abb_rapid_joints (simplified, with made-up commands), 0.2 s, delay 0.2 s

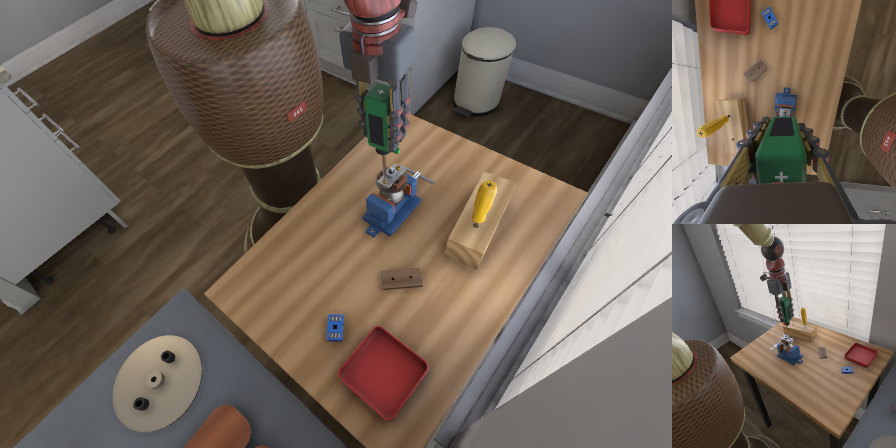R joints 5 6 35 104 1 34 72, 512 -39 270, 2 1 -100, -98 -21 -2, 41. Torso joints 365. Camera 840 -403 737, -46 31 -83, 71 70 -13
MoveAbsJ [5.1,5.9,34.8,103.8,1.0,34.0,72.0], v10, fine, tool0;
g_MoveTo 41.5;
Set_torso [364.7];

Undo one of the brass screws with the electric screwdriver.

MoveAbsJ [5.1,6.1,35.2,104.0,1.0,33.2,72.0], v20, fine, tool0;
g_MoveTo 31.8;
